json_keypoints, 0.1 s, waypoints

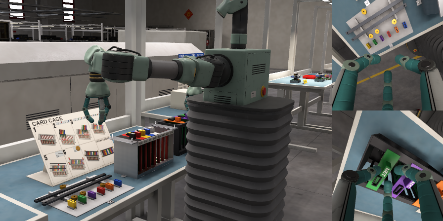R 472 -444 213, -1 1 -100, 0 100 1, 30, tips 0 -23 147, 20 12 146, -20 12 146. L 408 408 315, 0 0 -100, 1 -100 0, 34, tips 0 25 147, 21 -12 147, -22 -12 147. Base. Camera -562 1376 627, 55 -81 -20, -83 -56 2
{"right": {"points": [473.3, -444.8, 333.1, 472.4, -468.5, 212.9, 472.6, -418.6, 213.4], "thumb": [0.0, -22.9, 146.6], "index": [19.9, 11.6, 146.4], "middle": [-19.6, 11.8, 146.1]}, "left": {"points": [408.3, 407.9, 435.3, 408.4, 381.1, 315.3, 408.2, 434.7, 315.3], "thumb": [0.0, 25.2, 146.6], "index": [21.1, -12.1, 146.7], "middle": [-21.7, -12.1, 146.7]}, "base": [0.0, 0.0, 0.000]}

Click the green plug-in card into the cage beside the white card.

{"right": {"points": [472.5, -444.2, 317.7, 472.8, -468.0, 197.5, 473.1, -418.5, 197.9], "thumb": [0.0, -23.1, 146.6], "index": [19.2, 11.7, 146.8], "middle": [-19.1, 11.7, 146.3]}, "left": {"points": [408.3, 408.8, 435.0, 408.6, 381.6, 315.1, 408.1, 435.4, 314.9], "thumb": [0.0, 25.3, 146.6], "index": [21.3, -12.3, 146.8], "middle": [-22.0, -12.2, 146.8]}, "base": [-0.2, -0.2, 0.000]}
